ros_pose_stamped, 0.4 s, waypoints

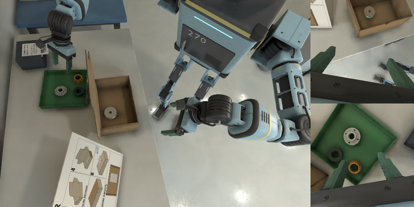R 539 -474 105, 34 2 -94, 3 -100 -1, 65. L 499 58 199, 16 -54 -83, -96 -28 0, 110. Base. Camera 805 96 859, -44 -15 -89, -56 82 13
right_pose: {position: {x: 0.5395, y: -0.4740, z: 0.1055}, orientation: {x: -0.985, y: -0.013, z: -0.172, w: 0.007}}
right_gripper: {position: 0.0652}
left_pose: {position: {x: 0.4987, y: 0.0579, z: 0.1995}, orientation: {x: 0.766, y: -0.571, z: 0.235, w: 0.178}}
left_gripper: {position: 0.1100}
base: {forward: 0.0000, left: 0.0000, turn_left: 0.000}

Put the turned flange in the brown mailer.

right_pose: {position: {x: 0.5861, y: -0.4457, z: 0.0971}, orientation: {x: -0.984, y: -0.030, z: -0.176, w: 0.008}}
left_pose: {position: {x: 0.4988, y: 0.0578, z: 0.2011}, orientation: {x: 0.766, y: -0.571, z: 0.236, w: 0.178}}
